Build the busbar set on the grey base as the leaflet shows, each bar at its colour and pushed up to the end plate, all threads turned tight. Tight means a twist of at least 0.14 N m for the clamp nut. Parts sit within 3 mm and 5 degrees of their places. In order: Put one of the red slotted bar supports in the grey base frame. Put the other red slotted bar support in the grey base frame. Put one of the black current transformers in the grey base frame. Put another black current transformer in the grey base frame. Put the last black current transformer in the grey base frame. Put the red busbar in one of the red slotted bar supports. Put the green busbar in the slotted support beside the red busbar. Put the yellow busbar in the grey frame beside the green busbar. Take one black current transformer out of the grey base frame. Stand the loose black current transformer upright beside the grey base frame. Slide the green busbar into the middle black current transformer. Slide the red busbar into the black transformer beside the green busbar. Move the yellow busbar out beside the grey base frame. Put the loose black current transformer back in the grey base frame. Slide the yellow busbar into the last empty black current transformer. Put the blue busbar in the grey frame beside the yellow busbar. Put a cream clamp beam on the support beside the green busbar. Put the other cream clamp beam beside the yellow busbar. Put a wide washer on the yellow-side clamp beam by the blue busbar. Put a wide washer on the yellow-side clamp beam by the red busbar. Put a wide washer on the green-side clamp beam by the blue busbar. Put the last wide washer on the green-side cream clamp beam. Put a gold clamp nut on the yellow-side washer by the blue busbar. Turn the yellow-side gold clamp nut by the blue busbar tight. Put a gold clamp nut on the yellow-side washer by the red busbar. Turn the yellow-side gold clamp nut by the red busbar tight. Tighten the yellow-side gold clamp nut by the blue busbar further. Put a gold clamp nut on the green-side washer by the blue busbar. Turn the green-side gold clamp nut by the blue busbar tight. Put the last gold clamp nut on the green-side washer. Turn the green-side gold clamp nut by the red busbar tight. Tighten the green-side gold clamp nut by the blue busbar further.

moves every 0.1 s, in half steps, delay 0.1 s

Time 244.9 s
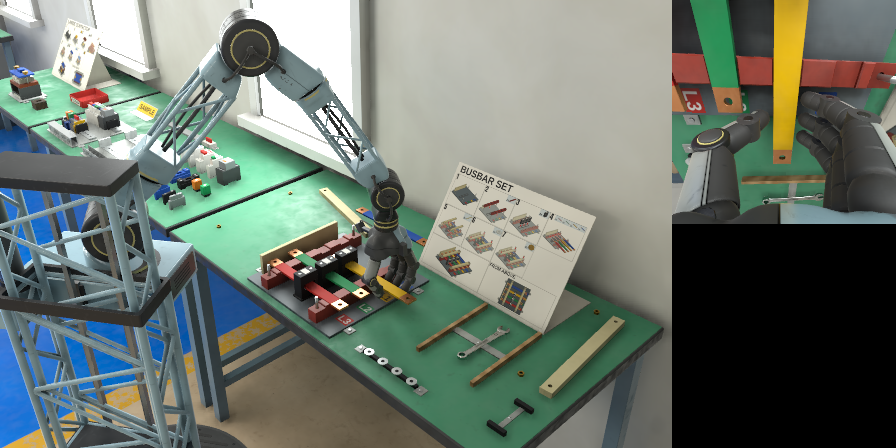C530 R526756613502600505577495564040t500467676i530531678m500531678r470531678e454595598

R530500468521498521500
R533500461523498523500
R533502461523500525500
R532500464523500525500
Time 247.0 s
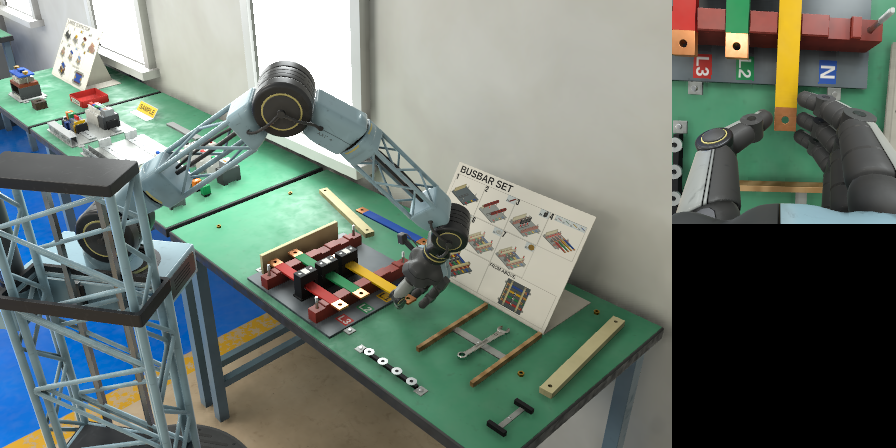C530 R537756599472590533576500565029t500473676i530524678m500526678r470525678e473615569

Rt500509497i500494499m500494499r500495499
Rt500516494i500491497m500491497r500492498
Rt500516493i500492497r500493497
Rt500513496m500489497r500495499
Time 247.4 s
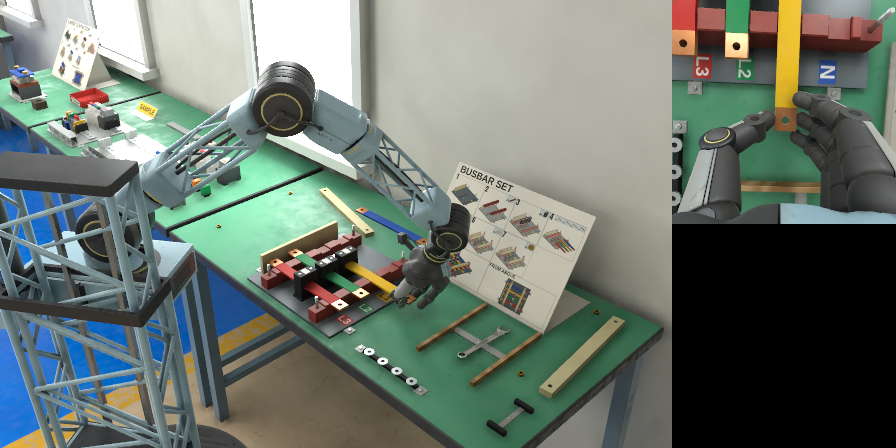C530 R537756599472590533576500565025t500478675i530520677m500526679r470518676e473615569

Rt500509497i500494499r500499500
Rt500508498
Rt500507498i500495499m500491498r500501501
Rt500505499i500497499m500492498r500502501
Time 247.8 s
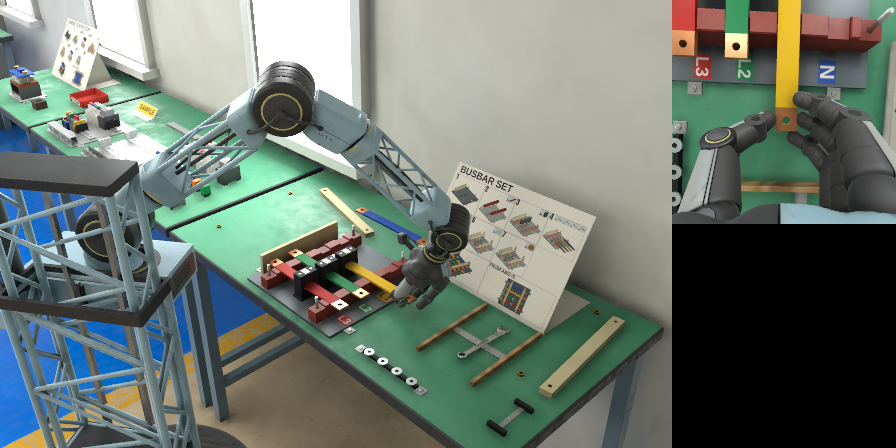C530 R537756599472590534576500564025t500478675i530519678m500526679r470516676e473615569

R500500500500500500500t500503499i500498499m500494498r500503501
R497500504502500504500t500502500i500499500r500503501
R491502511507500507500t500501500i500501500m500495499r500503501
R486504518511498509500r500503500
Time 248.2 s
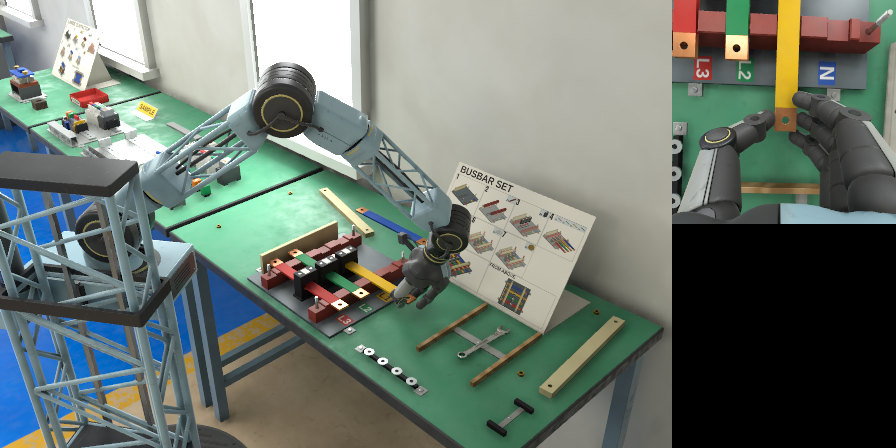C530 R537756600470589535577500564026t500476676i530519678m500526678r470519677e473616569

R484504518511498509500t500501499m500496499r500502500
R488504518509498509500
R492502513507500507500m500495499
R497502506504500503500t500504499i500499500m500494499r500499500
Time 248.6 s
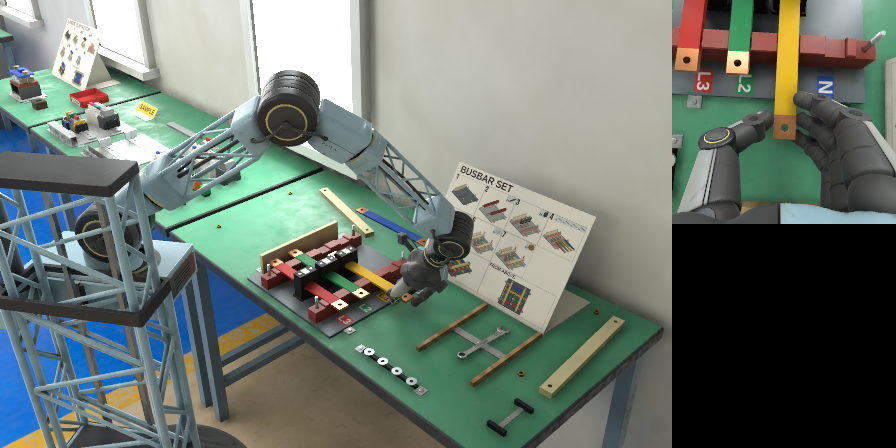C530 R534757603464584541576500565027t500475676i530520678m500525678r470521678e475619566

Rt500507498i500497499m500493498r500498499
R498500500t500509497i500496499m500493498r500497499
hold
Rt500507498r500499500
Rt500506498i500498499
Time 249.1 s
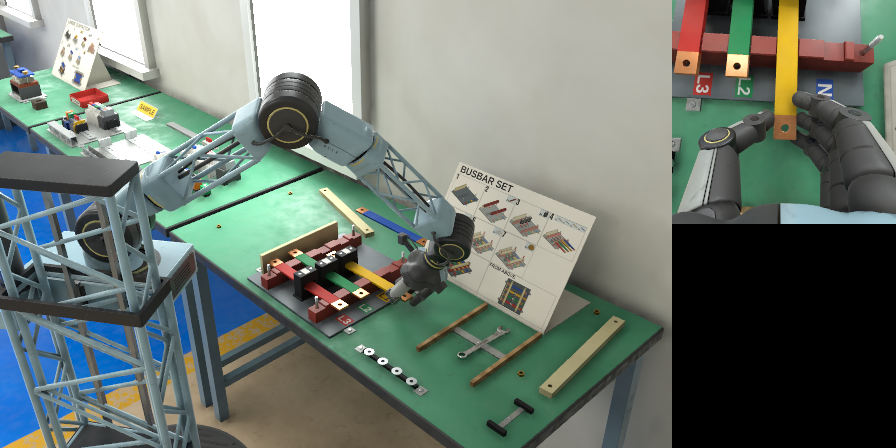C530 R534757604464583542576500565025t500476675i530519677m500525679r470519677e475620565

hold
Rt500505499
Rt500504499m500495498
Rt500501500i500499500m500498500
Rt500500499i500501500m500501500
Rt500499500r500501500
Ri500502500m500501500r500502500
Rt500499500i500502500m500501500
Rt500497500i500504500m500503500r500504500
Rt500496500m500503500
Rt500497500i500505501m500502500r500504501
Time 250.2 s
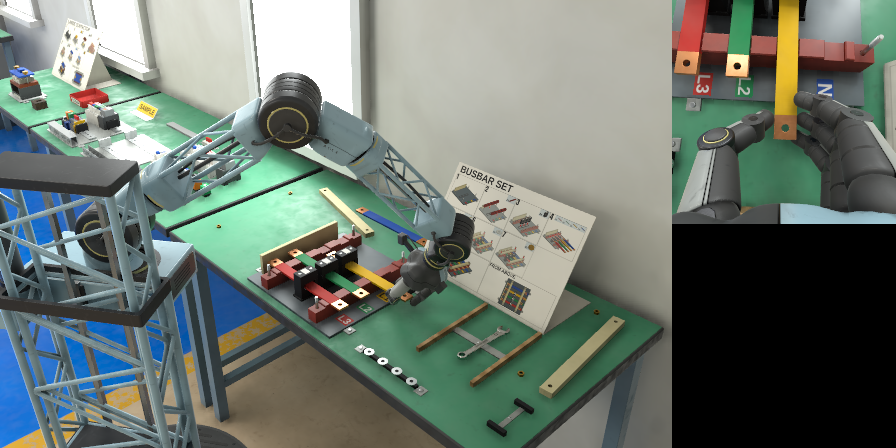C530 R534757604464583542576500565030t500474676i530521677m500528679r470521677e475620565

Rm500499500r500504501
Rt500499500m500498499
R504500498i500502500
R507500493
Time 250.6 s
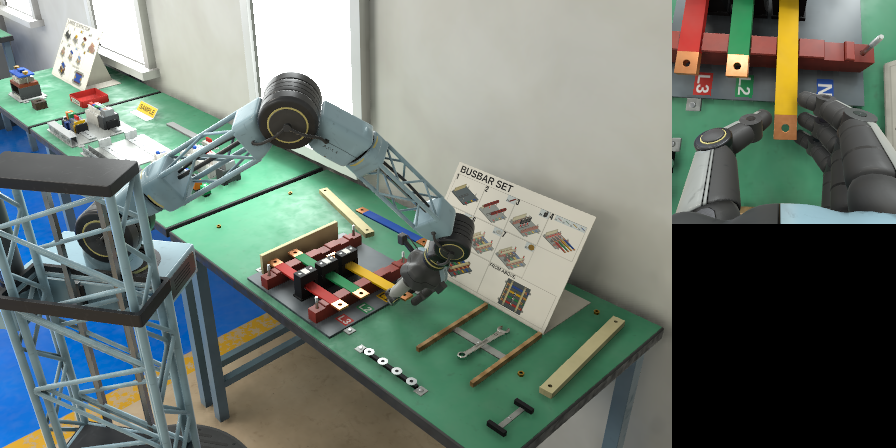C530 R534757604464583542576500565034t500471676i530526678m500528678r470526678e476620565

R507500491r500501500
R507500491
hold
hold
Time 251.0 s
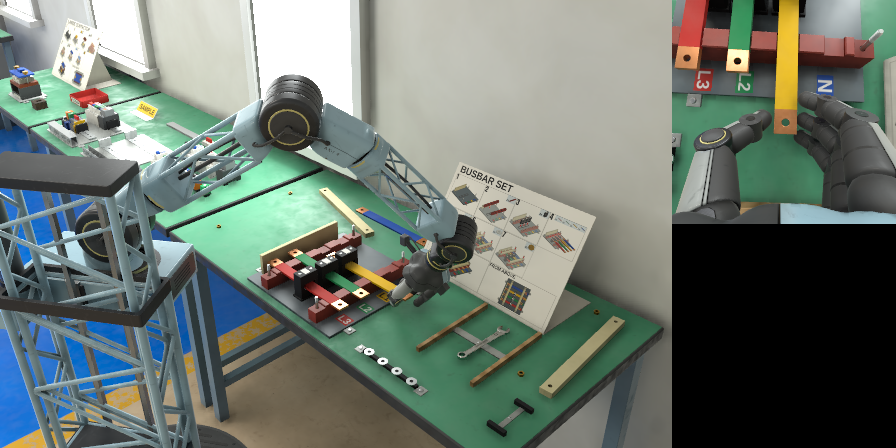C530 R535757602464583542576500565033t500471676i530527678m500528678r470527678e476621565

R500498500t500502500i500498500m500499500r500499500
Rt500505500i500495500m500496500r500496500
hold
Ri500496500m500495500r500496500
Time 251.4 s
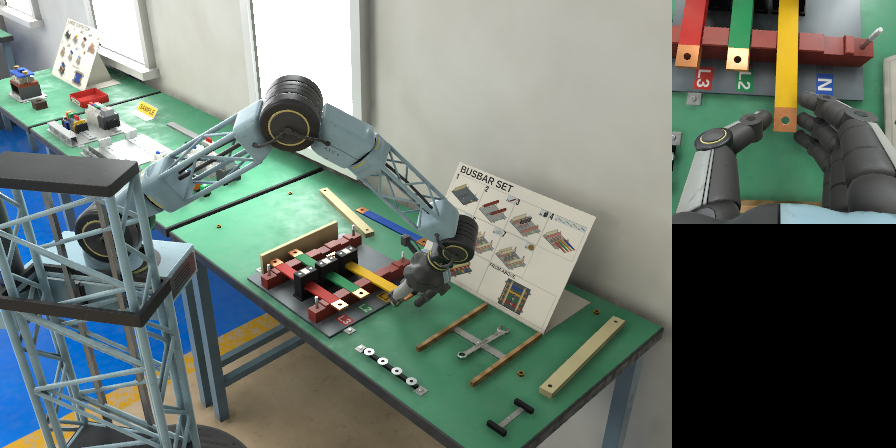C530 R536757602464583542576500565029t500474676i530524678m500526678r470525678e476621565

Rt500504499m500499500r500499500
Rt500511496i500495498m500494498r500496499
Rt500518493i500492497m500491497r500492497
Rt500515494i500494498r500494498
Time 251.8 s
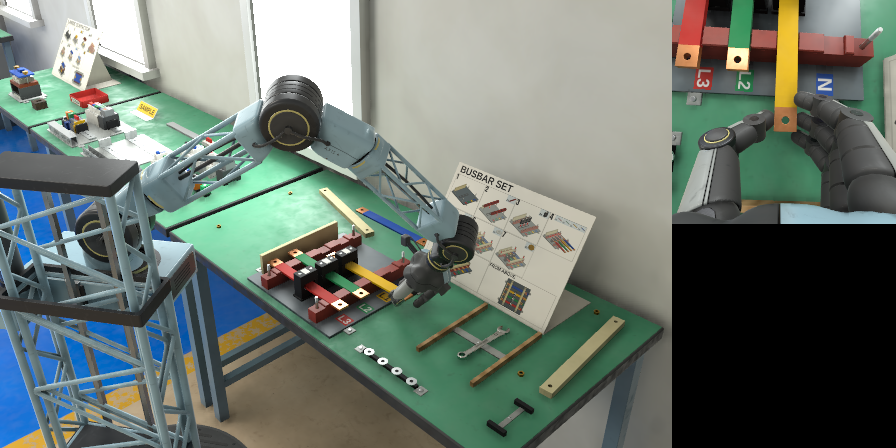C530 R536757602464583542576500565024t500478675i530520677m500526678r470519677e476621565

Rt500513496i500494499m500488497r500496499
Rt500510497i500495499m500488497r500499500
Rt500509497m500489497r500500501
Rt500506498i500497499m500492498r500502501
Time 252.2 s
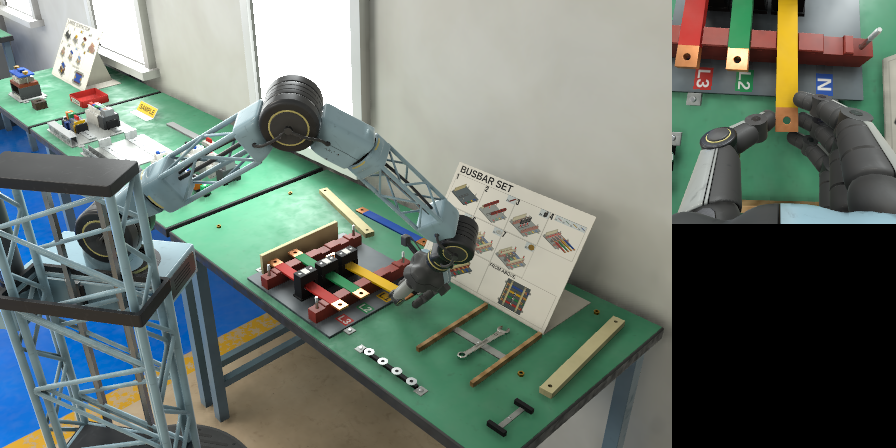C530 R536757602464583542576500565024t500478675i530520677m500526679r470516676e476621565

R496500502t500502499i500499500m500495498r500504501
R495500505500500500500t500501499i500500501r500504501
R493500507t500501500m500495499
R493502507t500503499m500493498
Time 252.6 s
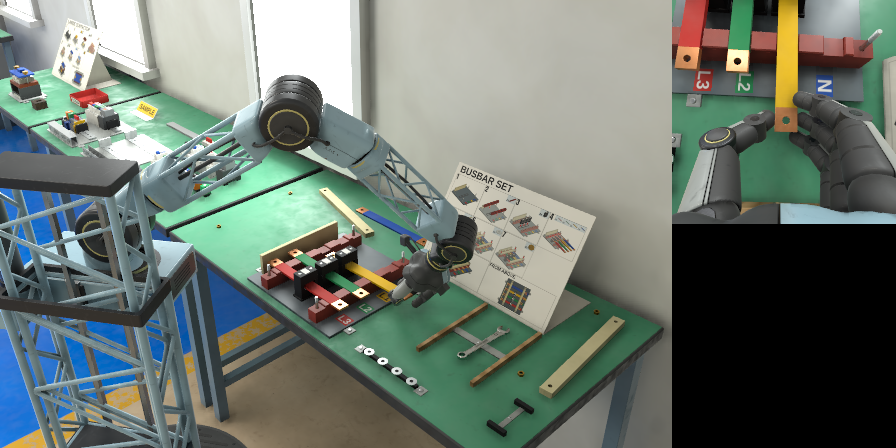C530 R535757602464583543576500565026t500477675i530520677m500526678r470520677e476621565

R493502507t500505499i500501500
R493500507
R493500507498502500500
R493502509t500504499
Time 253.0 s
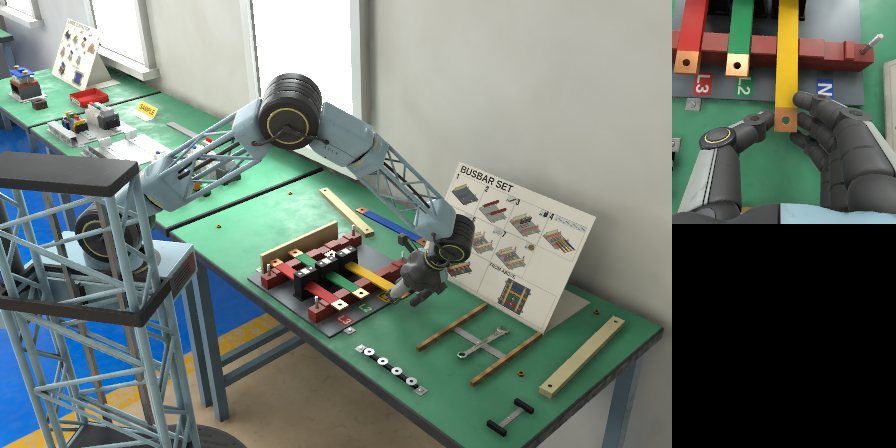C530 R534757604464583542576500565025t500477676i530520677m500525678r470520677e475620565

R493502509
R491500511
R488500514
R488502514t500506498i500500501m500492498r500499500
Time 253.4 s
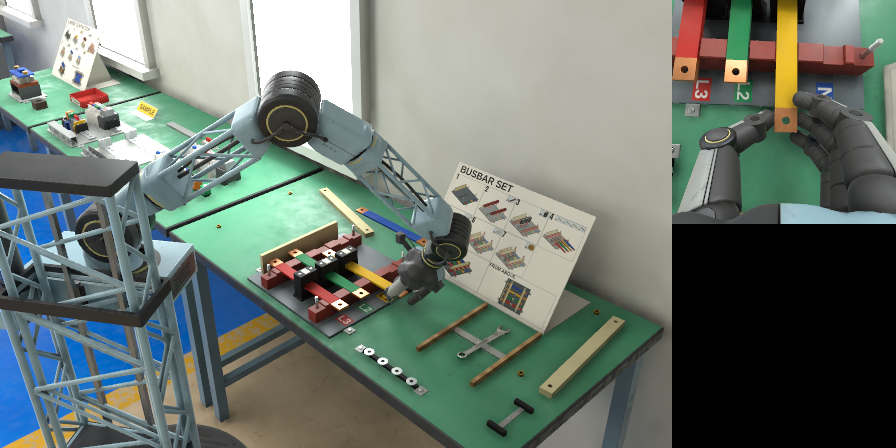C530 R532757605464583542577500564025t500477676i530520677m500525678r470520677e475619566

hold
R497500504
Rt500505498m500493498
Rm500494498
Rt500504499m500495499r500501500
Rm500494498
Rm500493498
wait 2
R500500498
R503500496
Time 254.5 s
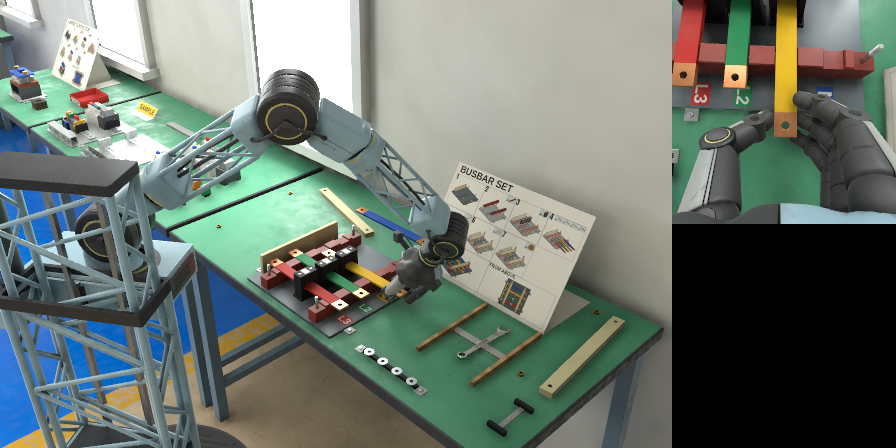C530 R531757607464583542577500564025t500476676i530520678m500525678r470520677e475619566

R507500491
R509500491t500503499i500501500m500495498
R505500491t500504499
R501500496t500503499r500501500
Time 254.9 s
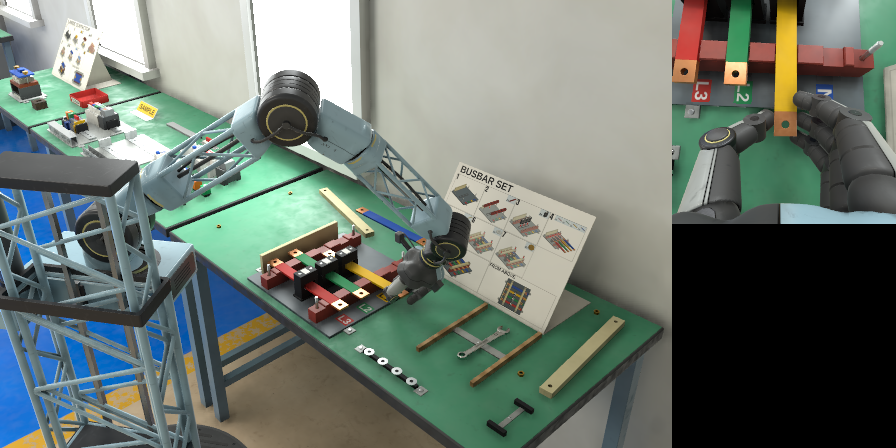C530 R533757605464583542576500564025t500476676i530520678m500525678r470520677e475619566

Rm500494499
Rt500504499
Rr500499500
Rm500494498
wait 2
R498502502
R495502505500502500500
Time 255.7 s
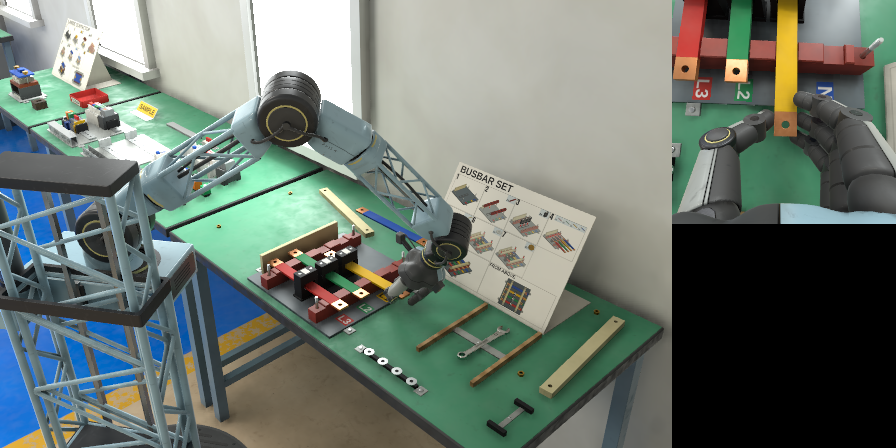C530 R533757605464583542577500564025t500476676i530520677m500525678r470520677e475619566

R491502507
R489502509t500503499i500501501r500501501
R490502513
R490500513t500504499
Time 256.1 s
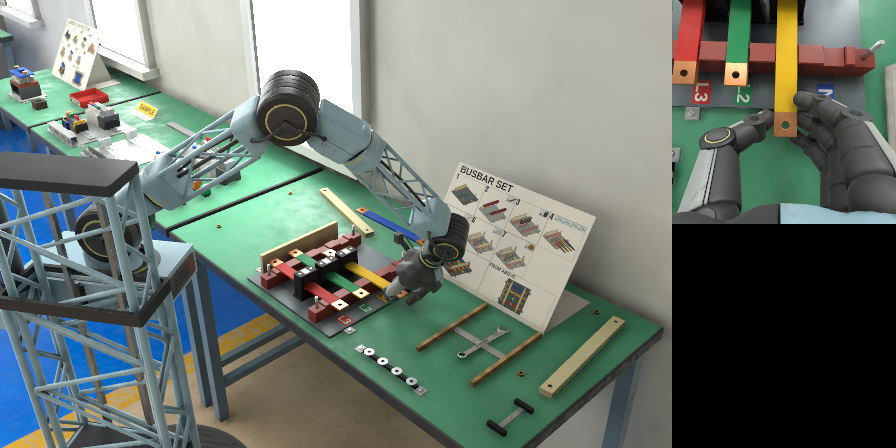C530 R531758606464583543577500563025t500476676i530520678m500525678r470521678e475619566

Rr500499499
Ri500499500m500495499
hold
hold
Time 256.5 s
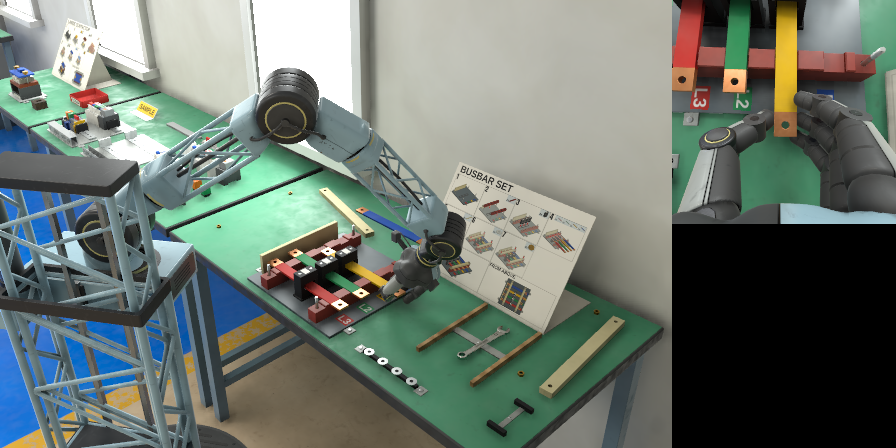C530 R530758608464583543577500564025t500476676i530521678m500525678r470520677e474618567

R498500500t500503499i500501500r500501500
Rt500502499
Ri500499500r500501501
Rt500503499i500499500
Rt500503499m500496499
Rt500501500i500501500m500499500r500499500
Rt500499500m500501500r500500499
hold
Rt500499500i500502500m500501500r500502500
Rt500499500m500501500r500502500
Rt500497500i500504500m500503500r500504500
Rt500497500m500503500
Rt500497500i500504500m500502500r500503500
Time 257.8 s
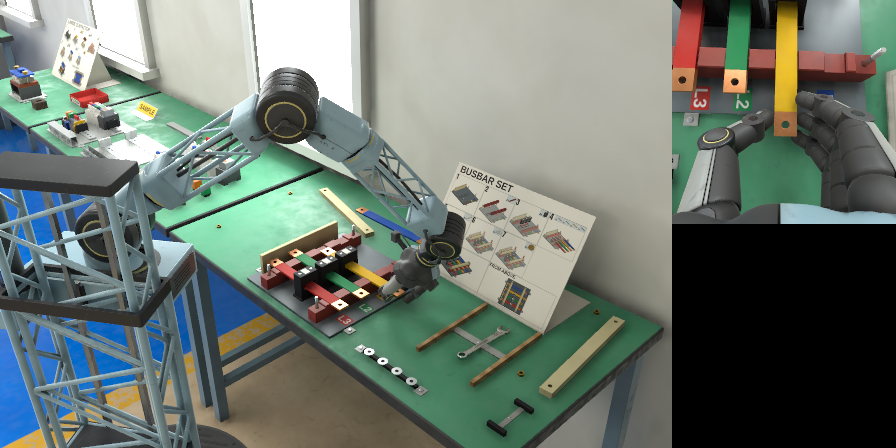C530 R530758608464583543577500564031t500473676i530524678m500528679r470523677e474618567

Ri500502500m500499500r500502501
R500500500r500502501
R503500496
R507500491t500502500i500498500m500497499r500499500
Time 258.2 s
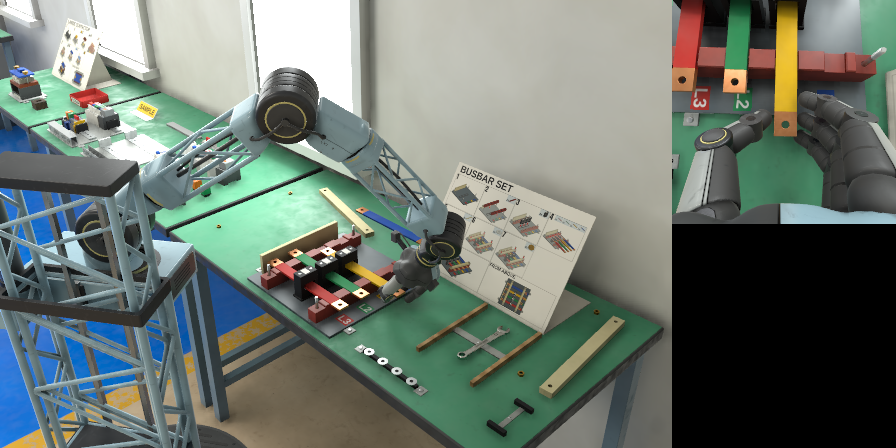C530 R530758607464583543577500564033t500471676i530527678m500528679r470526678e474618567

Rt500505500i500495500m500494500r500495500
R502500498m500494500
Rt500505498i500498499m500497499r500498499
Rt500510496i500497498m500495497r500497498
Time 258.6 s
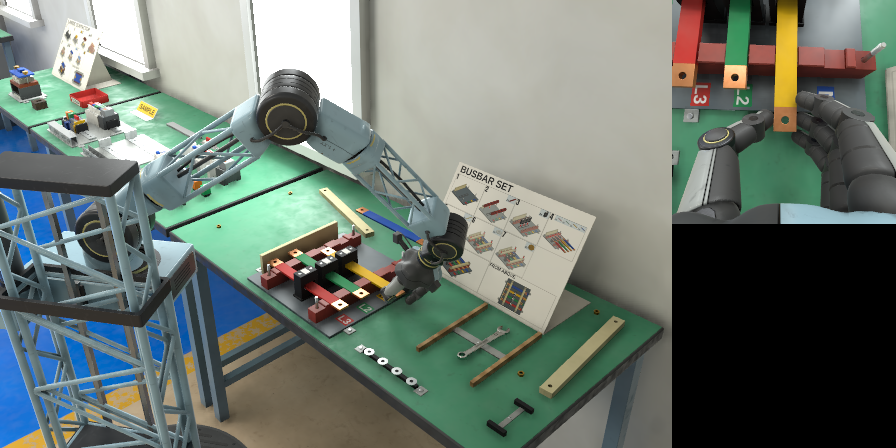C530 R531758606464583543577500564026t500475676i530523678m500525678r470522677e475619566

hold
Ri500497499m500494498r500497499
Rt500511496i500495499m500491497r500497499
Rt500512495i500494498m500490497r500496499
Rt500513495m500489497
Ri500494498
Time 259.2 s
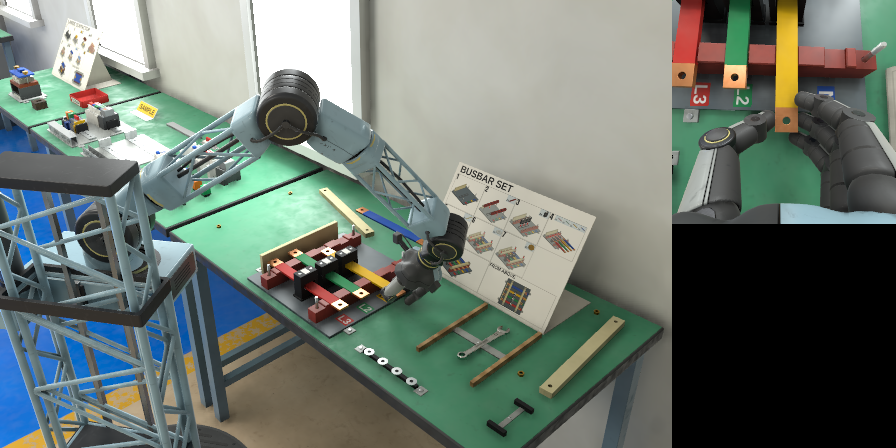C530 R531758606464583543577500563023t500478674i530522677m500525678r470518676e475619566

Rt500514495i500493499m500487497r500497500
hold
R495498507t500512496
R484500518t500511496i500495499
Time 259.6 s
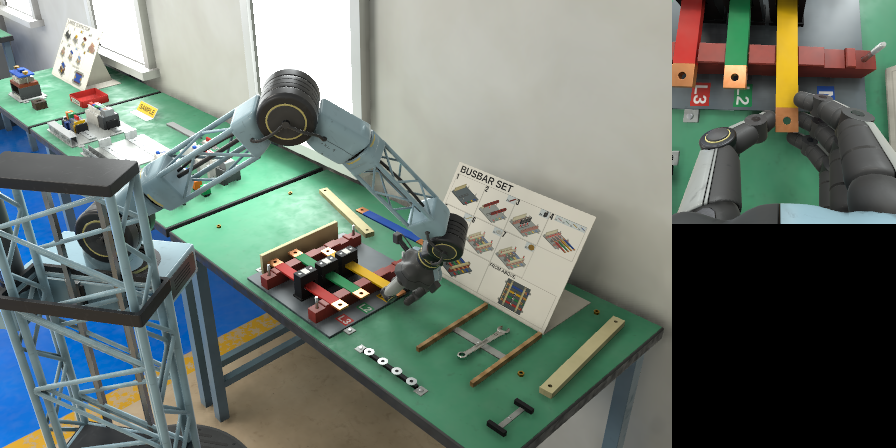C530 R531758606464583543577500563023t500479674i530520676m500525678r470515676e475619566

R475502527498500500500t500509497i500496499m500490497r500502500
R472504532t500508498i500498500m500492498r500503501
R472504532t500507498r500503501
R470504532t500506498i500500501m500491497
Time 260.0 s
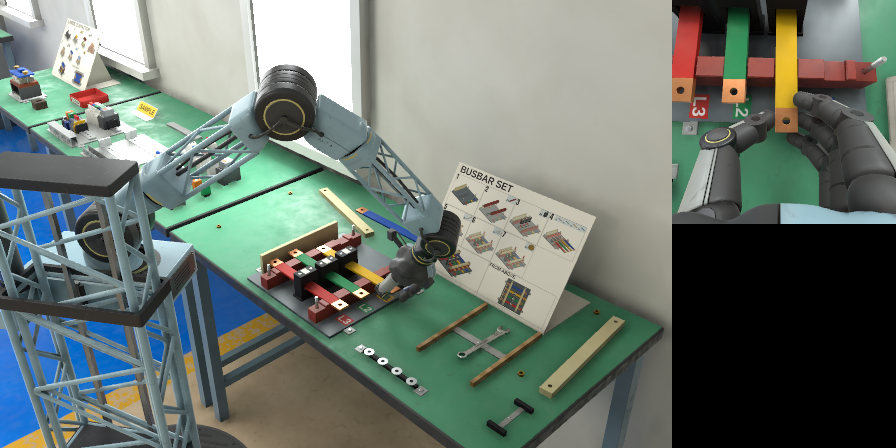C530 R527758611465583543578500563024t500478675i530520676m500525679r470516676e473617568

R475504527r500502500
R481504521t500505498r500503501
R486504516i500501501m500492497
R486504516500500500500t500507498m500492498r500501501
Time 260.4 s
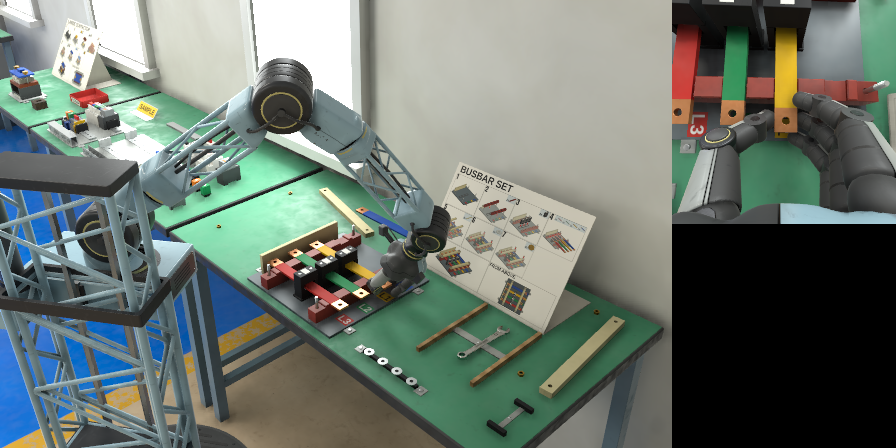C530 R523758616465583543578500563024t500477675i530519676m500525678r470517676e472614570

R486506516t500509497i500501502r500499500
Rt500510497m500491498
R495506507
Rt500509497
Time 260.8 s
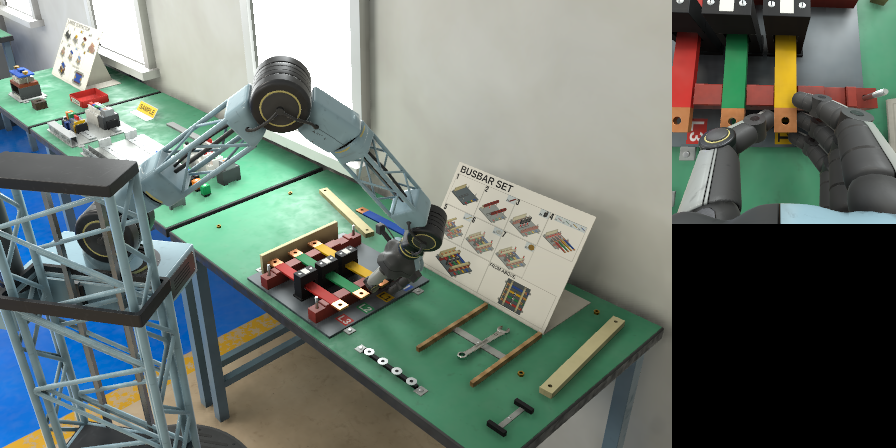C530 R522758618465583544578500563024t500477675i530519676m500524678r470518676e471614570

Rm500492497
Rt500508498i500502502r500501501
Rt500507498m500493498
Ri500503502r500501500
hold
Rt500503499i500502501m500496499
Rt500499500i500499500m500499500
Ri500501500m500501500
Rr500501501
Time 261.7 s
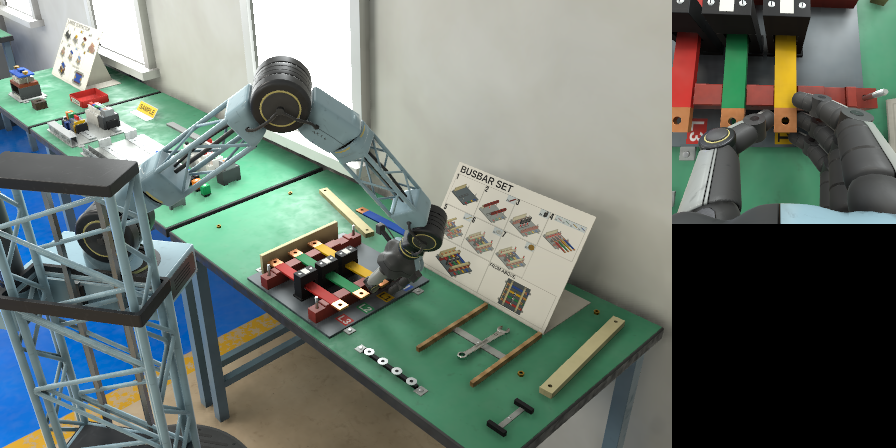C530 R522758618465583544578500563025t500476676i530518675m500524679r470518677e471614570

Rt500500499i500503501m500502500r500502501
R496506502r500503501
Rt500497500i500506502m500503500r500506501
Rt500497500i500507502r500507501
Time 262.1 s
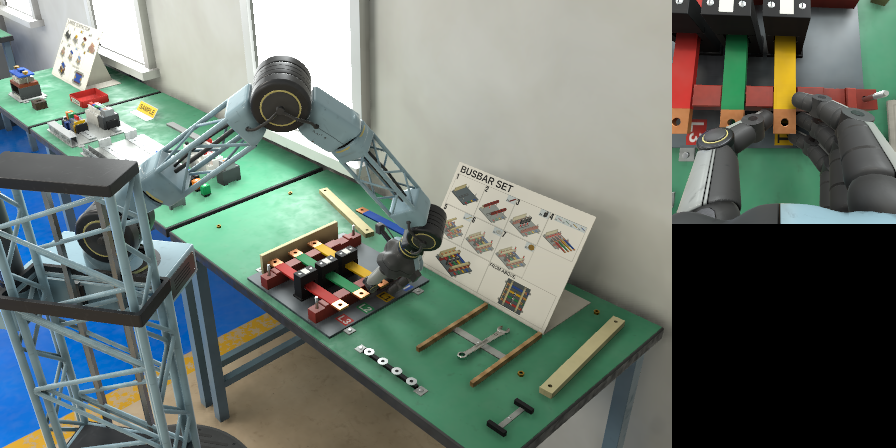C530 R521758618465583543578500563029t500474675i530518675m500526679r470519677e471613571

Ri500508502m500501500
Rt500499500i500508502r500506501
R504498498i500509503
R511482491
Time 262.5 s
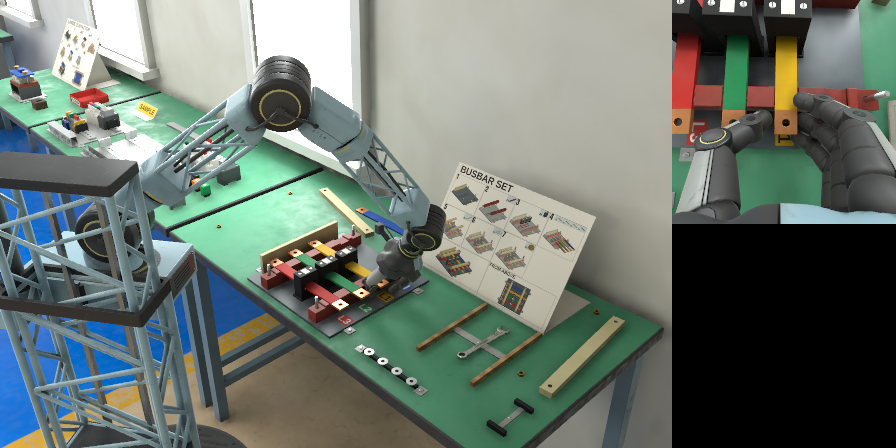C530 R521758618465583543578500563033t500471676i530520674m500528679r470522677e471613571

R516472484i500508503r500501500
R516468482i500501500
R510478487t500499500i500498500r500501500
R505490493i500498500
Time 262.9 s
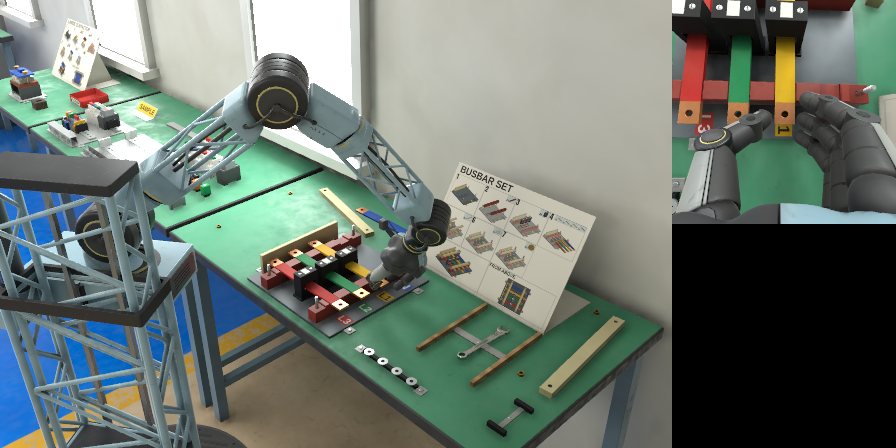C530 R524753615465583543578500563033t500471676i530528678m500528679r470526677e470612570

Rm500499499
hold
Ri500501501
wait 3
R500484500e493492495
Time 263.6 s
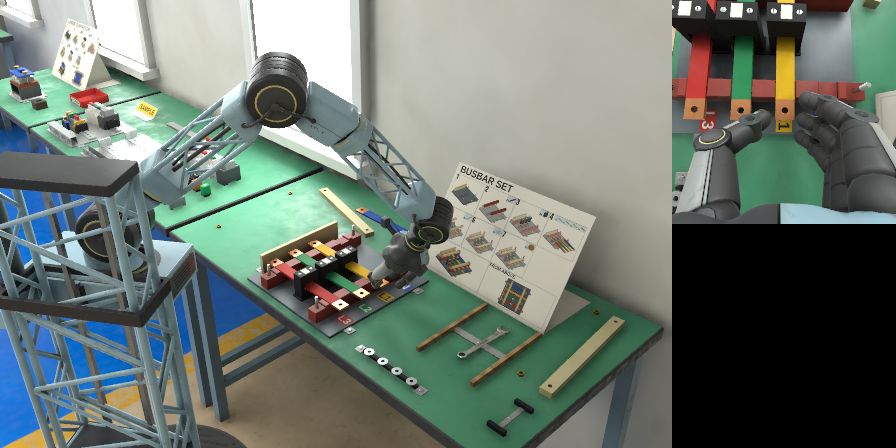C530 R524752614465583543578500563033t500471676i530528678m500527678r470527678e470611570

R500472500e487486496
R500478498e490490497
hold
R500500502
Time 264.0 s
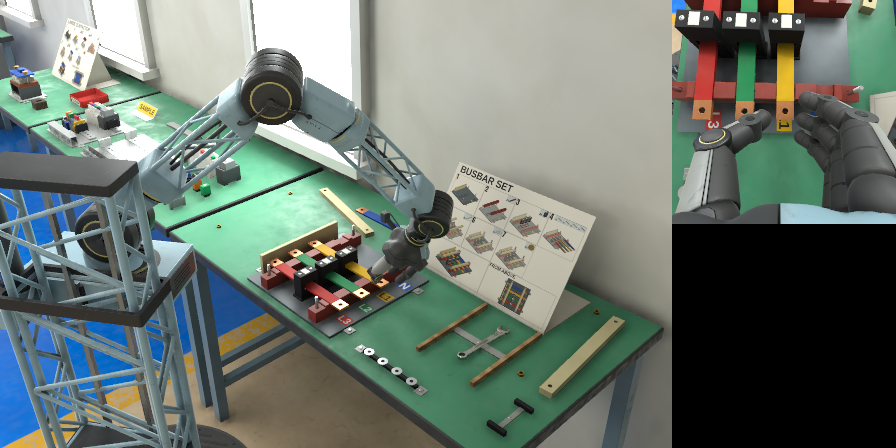C530 R524748614465583543578500563033t500471676i530528678m500527678r470527678e468609569

hold
hold
hold
Rt500497502i500505501m500504502r500505502
Rt500482506i500522503m500519505r500524505
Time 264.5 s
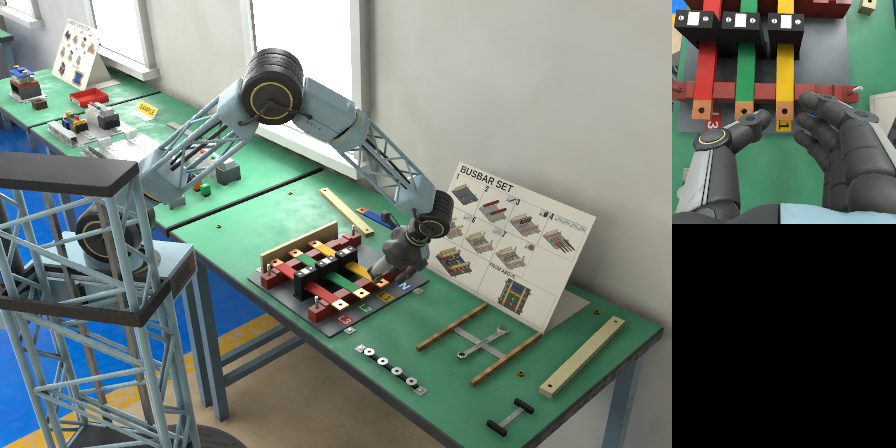C530 R524748614465583543578500563033t500471676i530528678m500527678r470527678e468609569

Rt500459506i500555502m500541505r500555501
Rt500445499i500581484m500548500r500580484
Rt500454495i500571476m500544495r500564481
Rr500536483
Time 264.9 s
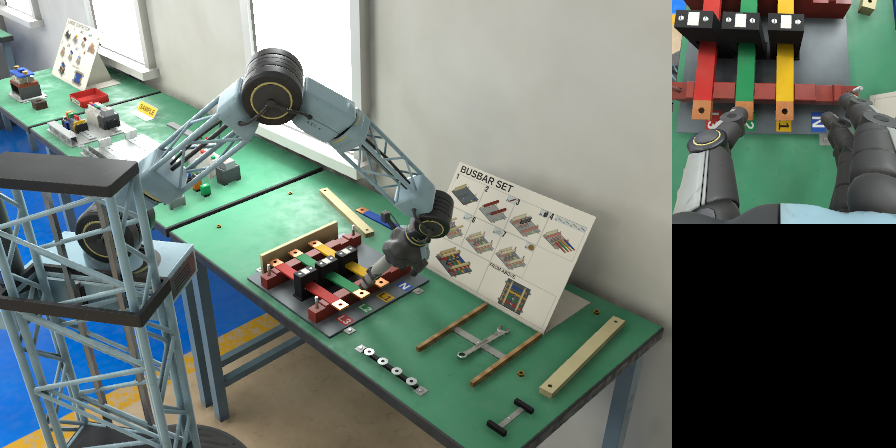C530 R524748614465583543578500563120t500428681i530596676m500571683r470595675e468609569

Rt500487496i500518487r500515490
Rt500494498r500511491
hold
R499494510496500499500t500502499m500497499
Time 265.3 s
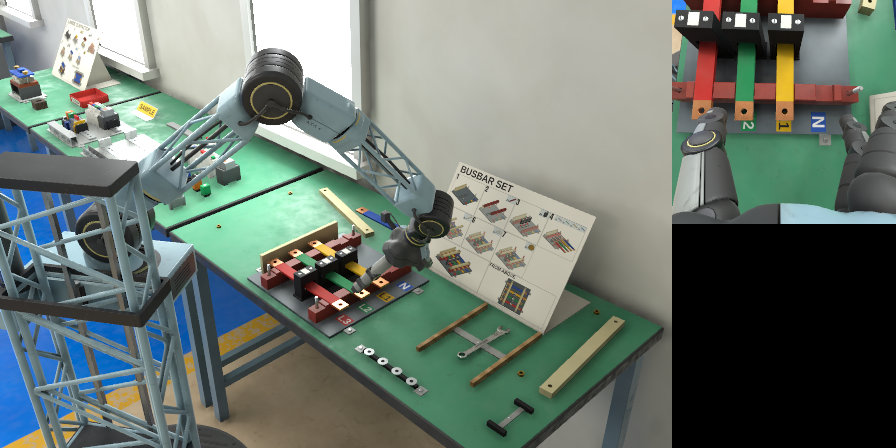C530 R524748614465583543578500563152t500408676i530625657m500590678r470621660e468609569

R498480531491500493500t500506500m500493500r500503498
R493468557486500488500t500509500m500491500
R490462578482498486500t500510500m500491500
R488464594480498484500t500510499m500490499r500499501
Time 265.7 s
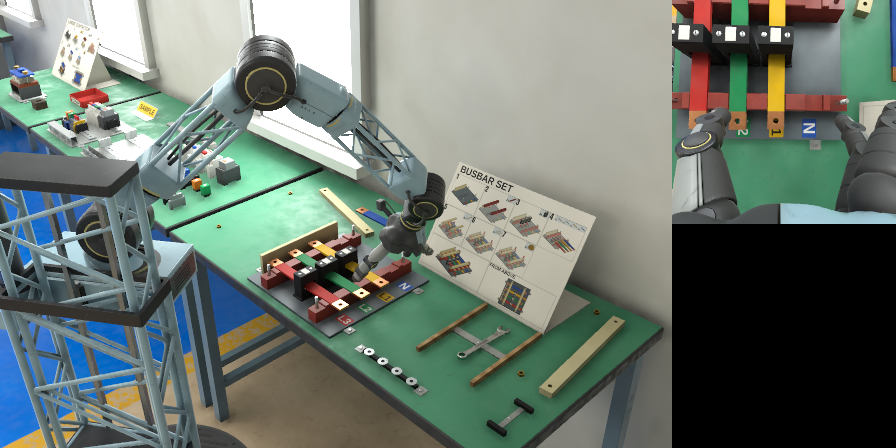C530 R524742625471589535578501563139t500417677i530625657m500580679r470626656e462602579

R487474605482498484500t500508499m500490499
R488484608484500486500t500507499m500490499
R496496609486500488500t500506500m500490500
R506504608489498489500t500507500m500489501
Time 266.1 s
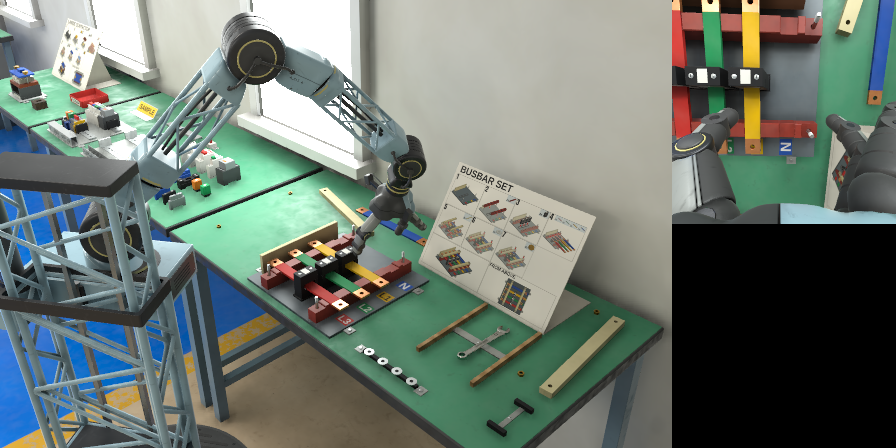C530 R522739648480595523578501563117t500427676i530625657m500567678r470625657e456597597

R514510607489498491500t500507500m500489501
R524516604491500491500t500508500m500488500
R528520603491500491500t500509500m500489500
R530522603491500489500t500509500m500489498
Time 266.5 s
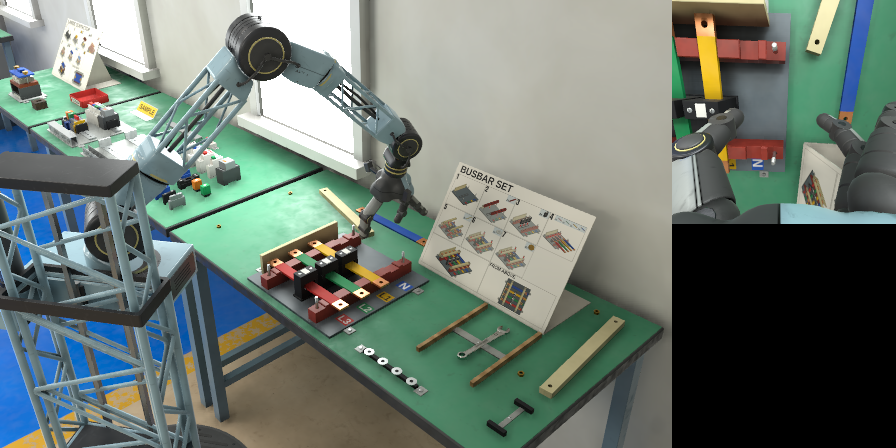C530 R527742670485598516577501564095t500435676i530625657m500553678r470625657e458603614

R528528603489500489500t500509500m500489493
R523532602489500489500t500509500m500489488
R521536600488498487500t500509500m500490485
R517536599488498487500t500509500m500490489
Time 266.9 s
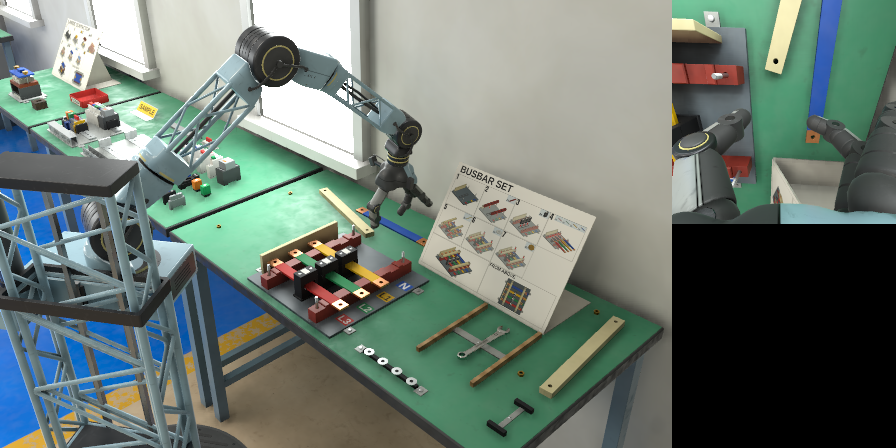C530 R532747689491599508577502564072t500443676i530625657m500539669r470625657e459611629

R512538593488500487500t500509496m500490494
R508538574491500489500t500510490m500496498
R502536546493500493500t500511486m500497499
R503526520t500511485m500497499
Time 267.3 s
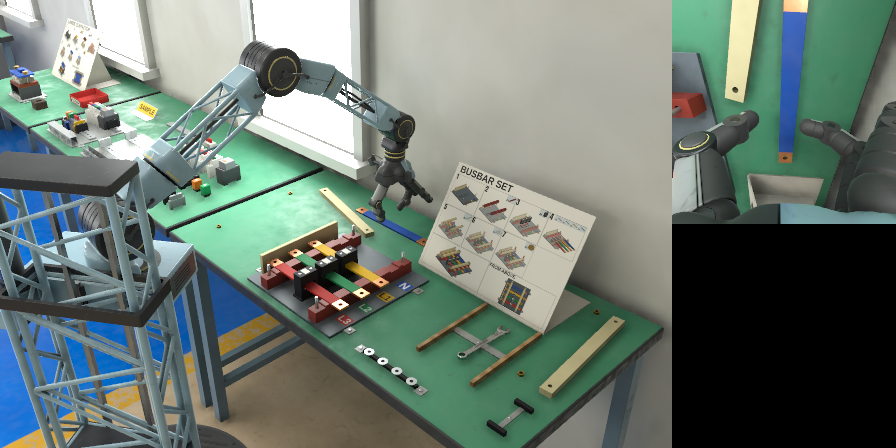C530 R535755707498600500577502564050t500456670i530625657m500530660r470625657e458624647

R501512508t500510490m500497500
Rt500508495
Rt500502502m500498500
Rt500500503i500497502m500490496r500497502
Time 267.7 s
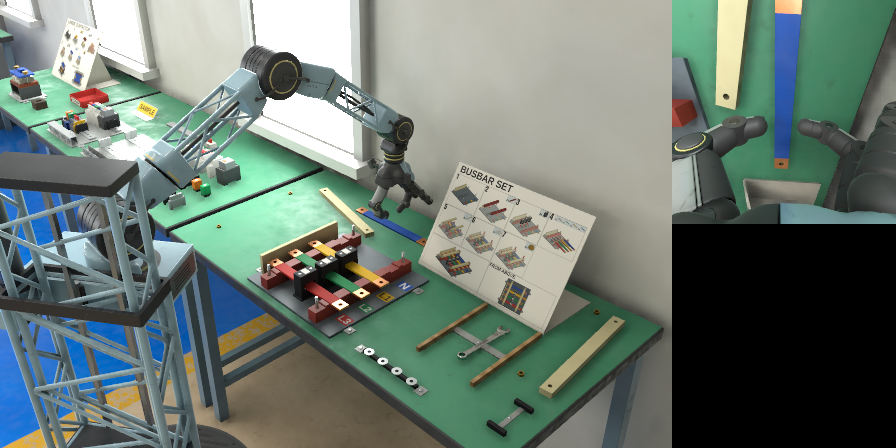C530 R535757709499600499577501564035t500468658i530625657m500527660r470625657e458627650

Rt500496500i500500499m500501500r500500499
Rt500500499i500501499m500503501r500501499
Rt500504499m500505502
hold
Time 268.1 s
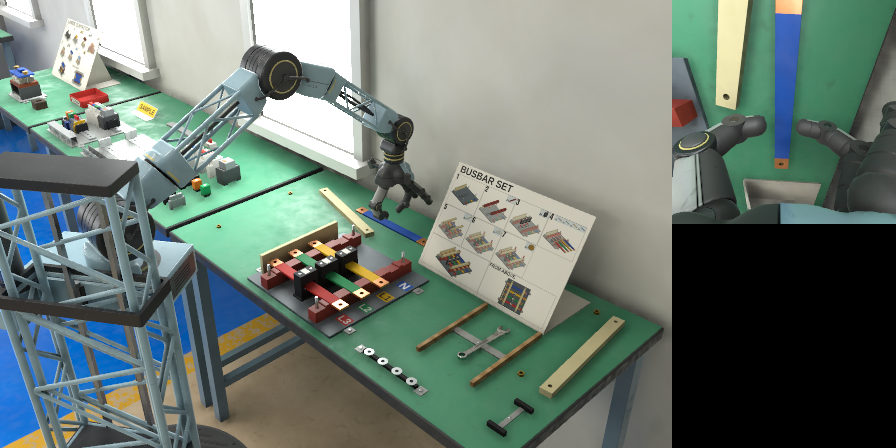C530 R535757709499600499577501564036t500467658i530625657m500526660r470625657e458627650

hold
Rt500502499
R500512498
R500532498
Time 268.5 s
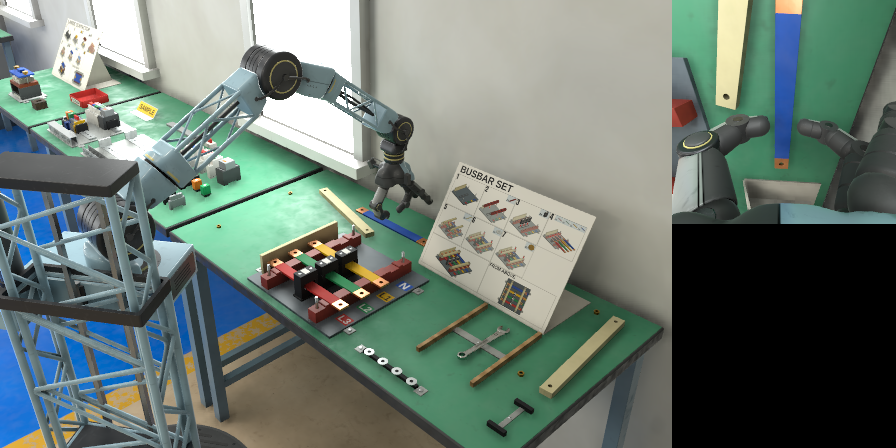C530 R535758709499600499577501564033t500470658i530625657m500527660r470625657e458627650

R500544498500498498500
R500542500e512518500
R498532500e512514498
R500522500e508512501
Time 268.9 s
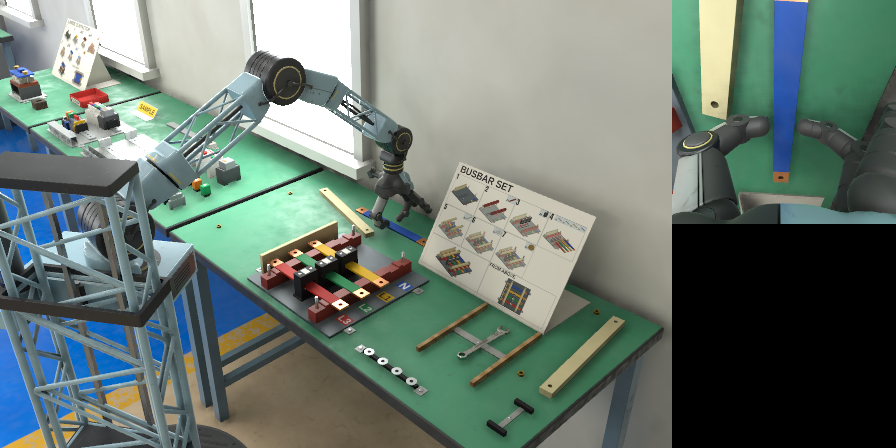C530 R535766709500600499576501564033t500471658i530625657m500527660r470625657e460631651

R500512500e502506502
Re500502500
hold
hold
Rm500501501
